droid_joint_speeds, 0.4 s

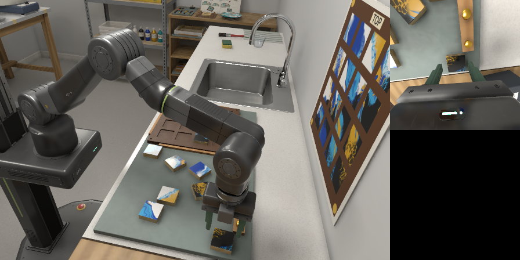R joints 20 62 38 0 81 -104, 700 -297 69, 0 1 -100, 100 -9 -1, 63. Torso joints 487. Base. Camera 675 -714 642, -11 81 -58, 98 17 5

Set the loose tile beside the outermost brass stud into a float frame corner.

[0.02, 0.04, -0.06, 0.00, 0.02, -0.02, 0.43, 0.000, 0.000, 0.000, 0.000]
